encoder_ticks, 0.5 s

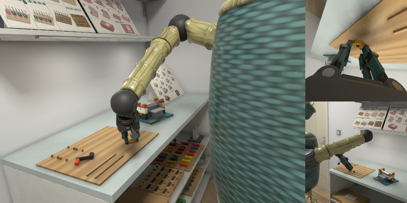R joints 109 6 63 123 -107 -94 -29, 575 68 62, 52 -38 -76, 58 82 -1, 30. Torso joints 621. Base. Camera -103 480 395, 76 -60 -24, -63 -77 -7
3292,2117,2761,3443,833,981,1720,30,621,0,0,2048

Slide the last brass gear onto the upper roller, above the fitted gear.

3296,2343,2798,3419,945,1080,1578,20,622,0,0,2048
